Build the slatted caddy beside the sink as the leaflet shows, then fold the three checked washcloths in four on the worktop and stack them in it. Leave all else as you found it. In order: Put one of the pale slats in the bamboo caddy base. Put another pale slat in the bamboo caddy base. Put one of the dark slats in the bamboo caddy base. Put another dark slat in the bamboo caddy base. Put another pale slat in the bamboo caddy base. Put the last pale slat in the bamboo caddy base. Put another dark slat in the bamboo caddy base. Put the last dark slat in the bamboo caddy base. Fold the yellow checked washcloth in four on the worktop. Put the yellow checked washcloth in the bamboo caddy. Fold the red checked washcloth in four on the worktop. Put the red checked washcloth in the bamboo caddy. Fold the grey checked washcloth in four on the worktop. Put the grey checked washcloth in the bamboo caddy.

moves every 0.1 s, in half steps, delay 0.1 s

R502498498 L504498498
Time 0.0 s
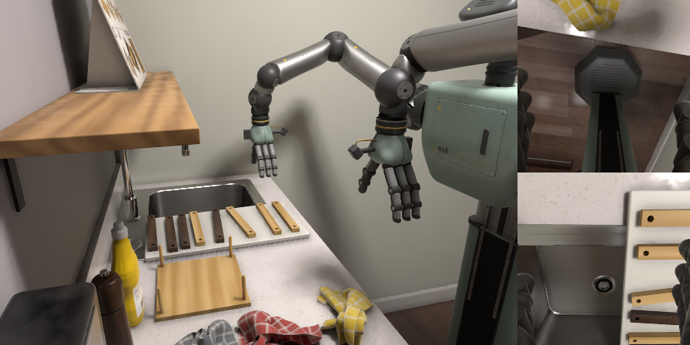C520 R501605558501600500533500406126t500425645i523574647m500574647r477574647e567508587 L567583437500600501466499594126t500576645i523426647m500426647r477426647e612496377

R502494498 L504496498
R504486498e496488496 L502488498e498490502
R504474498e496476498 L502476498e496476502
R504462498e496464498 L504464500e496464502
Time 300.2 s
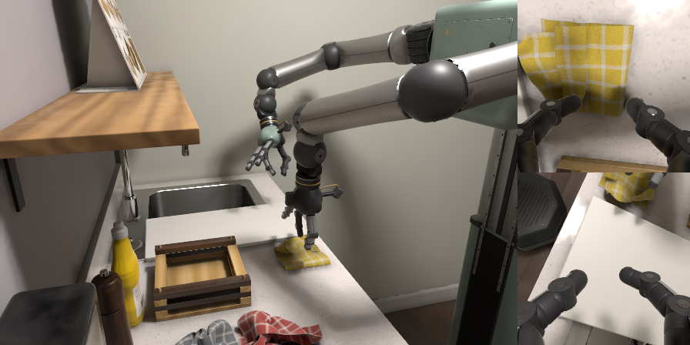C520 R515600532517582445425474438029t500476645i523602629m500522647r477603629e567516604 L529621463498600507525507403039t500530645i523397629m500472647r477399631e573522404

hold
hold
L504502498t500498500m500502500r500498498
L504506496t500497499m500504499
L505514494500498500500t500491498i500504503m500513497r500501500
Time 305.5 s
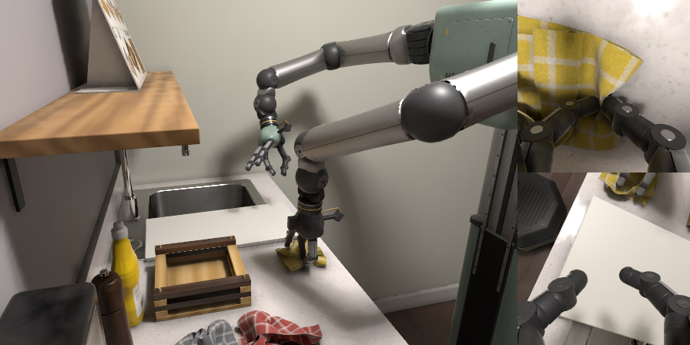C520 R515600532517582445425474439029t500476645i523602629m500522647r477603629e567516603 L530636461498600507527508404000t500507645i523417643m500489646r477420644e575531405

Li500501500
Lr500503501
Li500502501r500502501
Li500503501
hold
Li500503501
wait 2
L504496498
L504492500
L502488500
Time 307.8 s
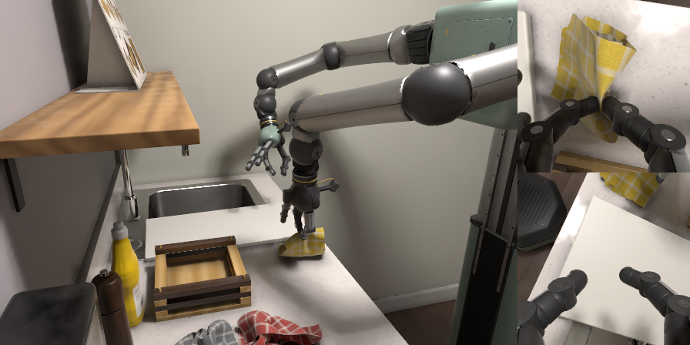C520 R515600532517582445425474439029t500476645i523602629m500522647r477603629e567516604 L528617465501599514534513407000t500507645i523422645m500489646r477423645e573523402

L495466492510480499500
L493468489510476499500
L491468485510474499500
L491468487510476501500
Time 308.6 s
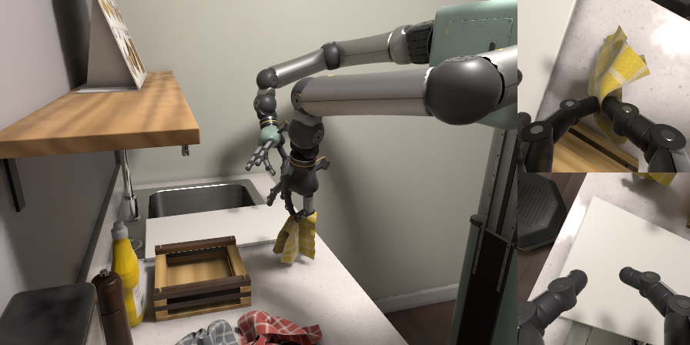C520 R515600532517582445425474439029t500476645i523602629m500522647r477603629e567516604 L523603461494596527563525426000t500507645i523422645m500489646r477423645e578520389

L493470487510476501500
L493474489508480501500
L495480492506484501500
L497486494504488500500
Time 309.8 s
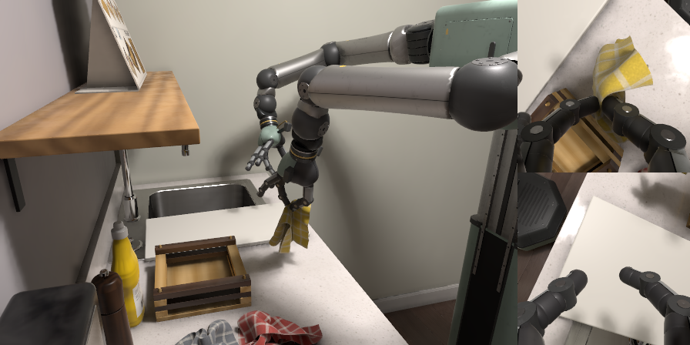C520 R515600532517582445425474439029t500476645i523602629m500522647r477603629e567516604 L520595458487593535578531445000t500507645i523422645m500489646r477423645e582520382

B503500500
B511500500
B523500500
B532500500
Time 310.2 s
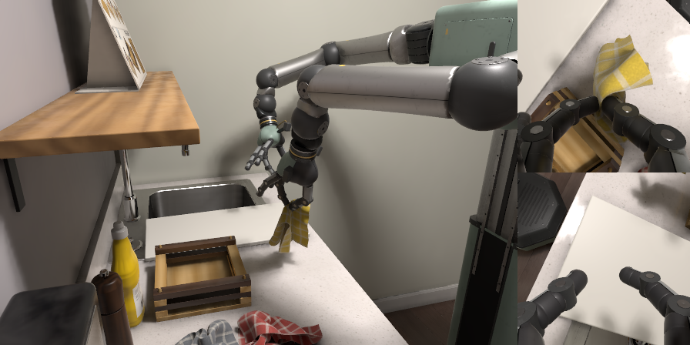C520 R514600532517582445426474439029t500476645i523602629m500522647r477603629e565516603 L519594458487593534578531445000t500507645i523422645m500489646r477423645e580520381

B534500500
B528500500
B516500500
hold
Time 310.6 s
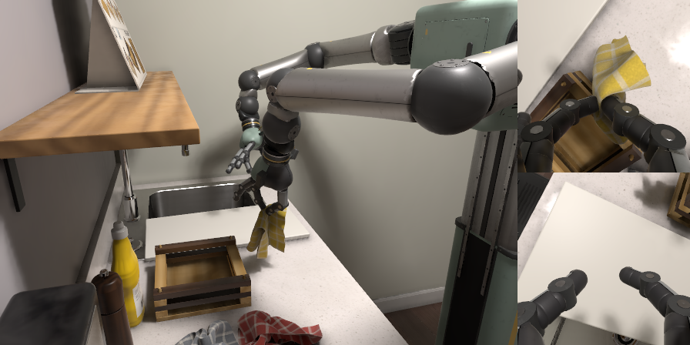C520 R499601528518582445425475438029t500476645i523602629m500522647r477603629e552516599 L503596453488593535578531445000t500507645i523422645m500489646r477423645e567520378

hold
hold
hold
hold
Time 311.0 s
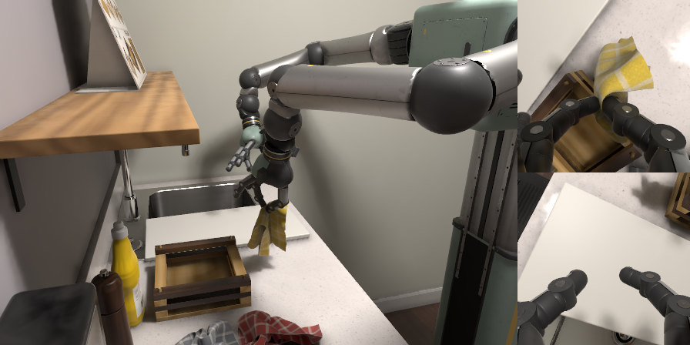C520 R502600529517582445426474439029t500476645i523602629m500522647r477603629e552515600 L506594454487593534577532445000t500507645i523422645m500489646r477423645e566520377

hold
hold
hold
R512494501500500502500
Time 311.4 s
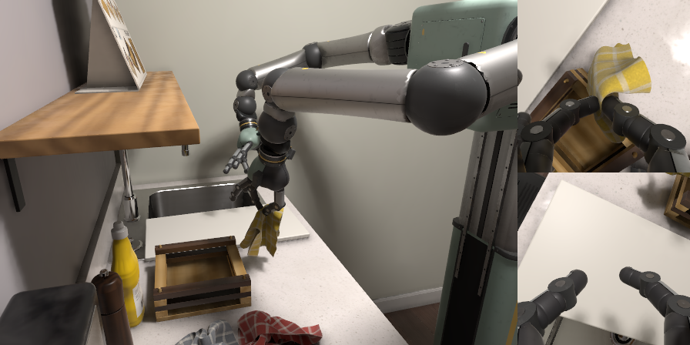C520 R499601528518582445425475438029t500476645i523602629m500522647r477603629e551516599 L503596453488593535578531445000t500507645i523422645m500489646r477423645e566520378

R508496501
R502498498
hold
hold
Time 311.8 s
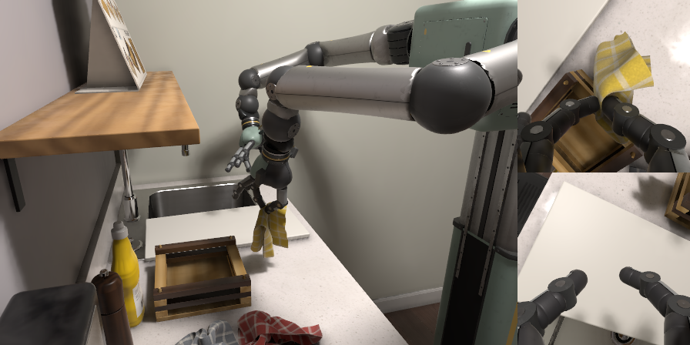C520 R500600528517582445426474438029t500476645i523602629m500522647r477603629e552516599 L504595454487593534578531445000t500507645i523422645m500489646r477423645e566520378

hold
R504496498
hold
hold
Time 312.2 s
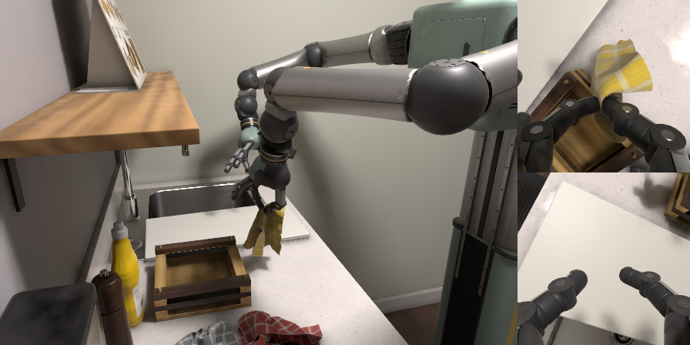C520 R500600528517582445426474438029t500476645i523602629m500522647r477603629e552516599 L504595454487593535578531445000t500507645i523422645m500489646r477423645e566520378

hold
hold
hold
hold
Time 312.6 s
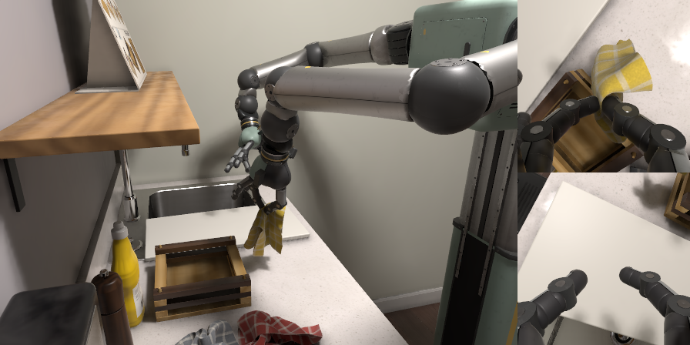C520 R500600528517582445426474438029t500476645i523602629m500522647r477603629e552516599 L504595454487593535578531445000t500507645i523422645m500489646r477423645e566520378

hold
hold
hold
hold
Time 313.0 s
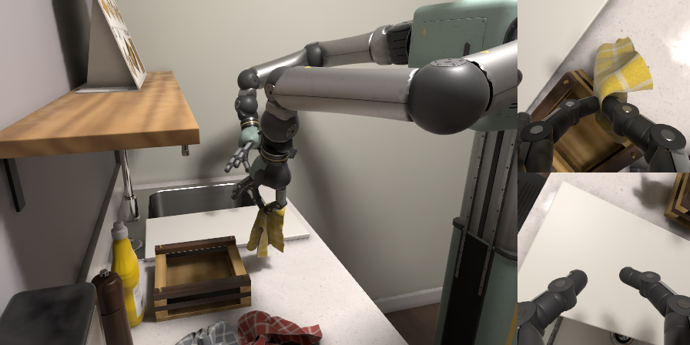C520 R500600528517582445426474438029t500476645i523602629m500522647r477603629e552516599 L504595454487593535578531445000t500507645i523422645m500489646r477423645e566520378

hold
hold
hold
hold
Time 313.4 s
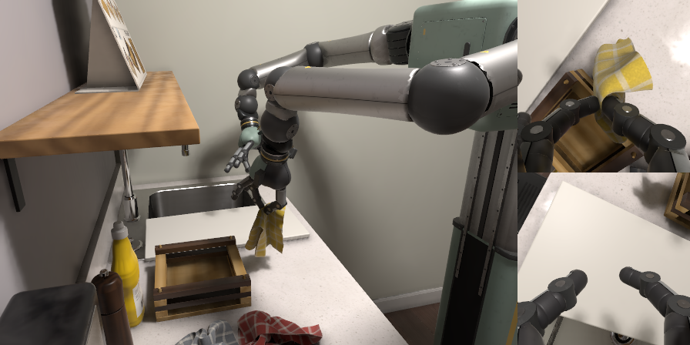C520 R500600528517582445426474438029t500476645i523602629m500522647r477603629e552516599 L504595454487593535578531445000t500507645i523422645m500489646r477423645e566520378

hold
L498498496500496500500
L493496493502492502500
L483496490504488504500
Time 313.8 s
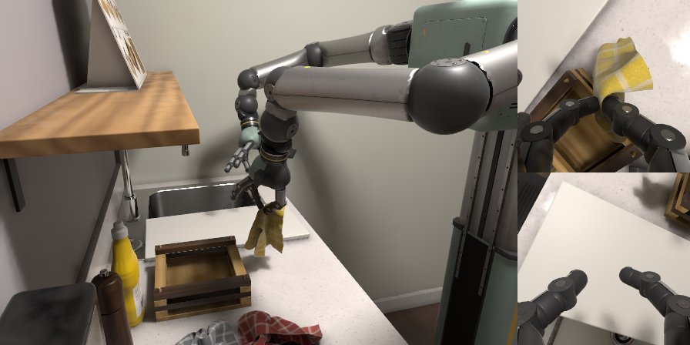C520 R500600528517582445426474438029t500476645i523602629m500522647r477603629e552516599 L503595453486593534579531447000t500507645i523422645m500489646r477423645e566520378

L475496488504482504500
L469494485504476504500
L463492483503474506500
L461492483503472508500
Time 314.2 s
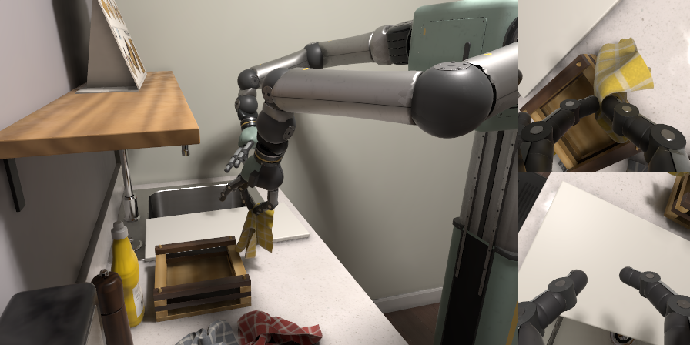C520 R500600528517582445426474438029t500476645i523602629m500522647r477603629e552516599 L497594451478591534584535460000t500507645i523422645m500489646r477423645e567521377

L461494483505472508500
L461494483505472507500
L461492483503472506500
L461490485503474508500
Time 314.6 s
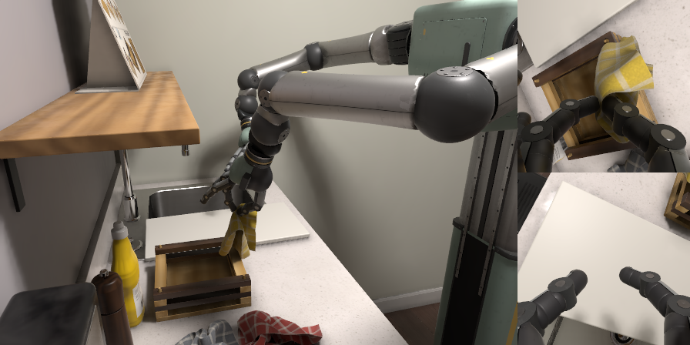C520 R500600528517582445426474438029t500476645i523602629m500522647r477603629e552516599 L487593447467589531589540479000t500507645i523422645m500489646r477423645e567523376

L461492485505474508500
L461494483505472508500
L461494483503474506500
L459494484503476508500e491498515
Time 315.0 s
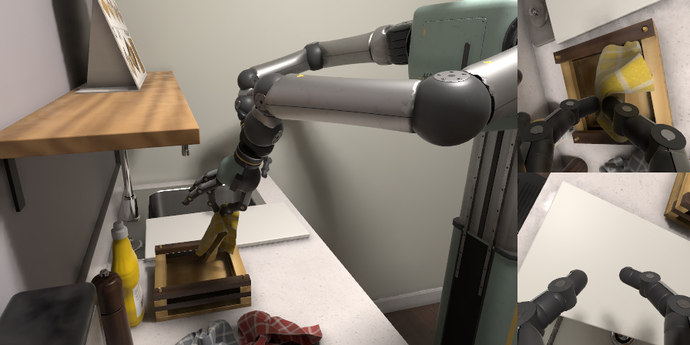C520 R500600528517582445426474438029t500476645i523602629m500522647r477603629e552516599 L478592444457586526589545498000t500507645i523422645m500490646r477423645e567524377

L459496486503480510500
L459500486501484512500
L457504486501488512500
L457504486501492512500
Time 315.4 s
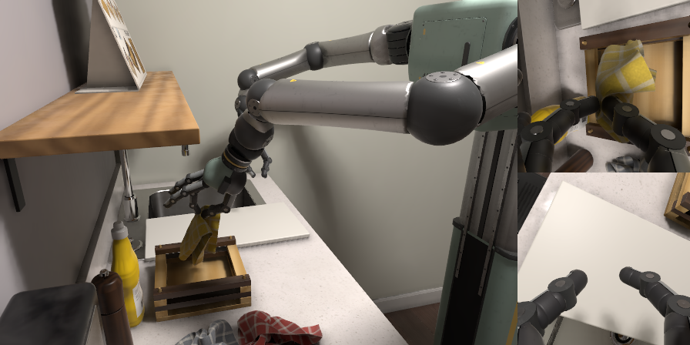C520 R500600528517582445426474438029t500476645i523602629m500522647r477603629e552516599 L467592440447582521585552512000t500507645i523422645m500490646r477423645e566525381

L457502488501492514500
L459504488501492514500
L463506489501492512500
L469510489499494508500
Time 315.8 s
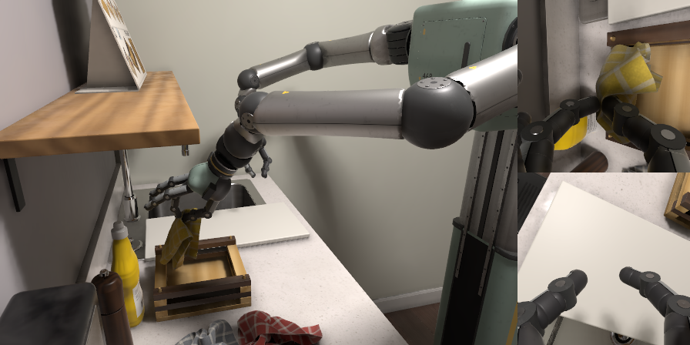C520 R500600528517582445426474438029t500476645i523602629m500522647r477603629e552516599 L457593438439577518579559517000t500507645i523422645m500490646r477423645e565528384

L476514494500496504500
L486520495
L494524497502498498500
L500526498502498496500e492504523
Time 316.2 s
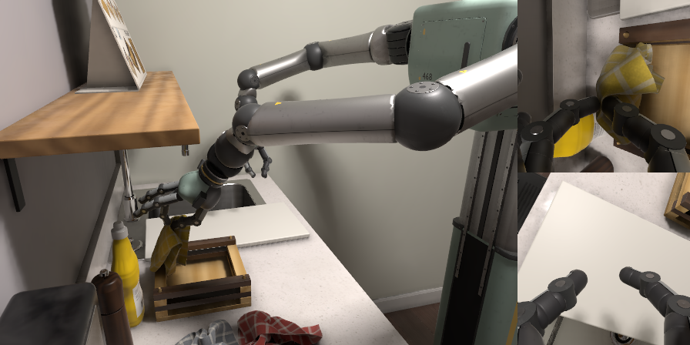C520 R500600528517582445426474438029t500476645i523602629m500522647r477603629e552516599 L453597437438577516578560519000t500507645i523422645m500490646r477423645e563529387

L502528498502500496500e490502523
L502528498500500496500
L504526498501500494500
L508526499503500492500
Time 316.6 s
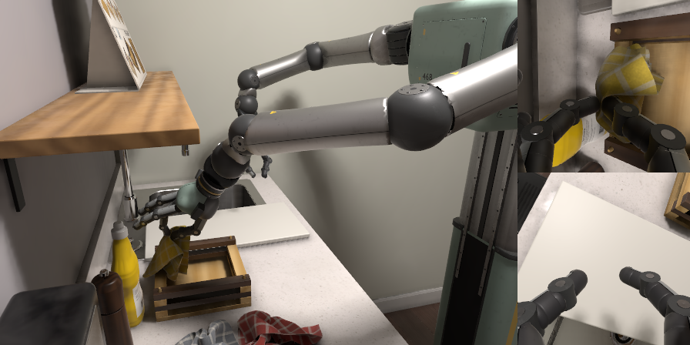C520 R500600528517582445426474438029t500476645i523602629m500522647r477603629e552516599 L452604437441579517580556520000t500507645i523422645m500490646r477423645e562530391

L512524499503500492500
L516522499503500490500
L516518501503500490500
L518518502503498490500
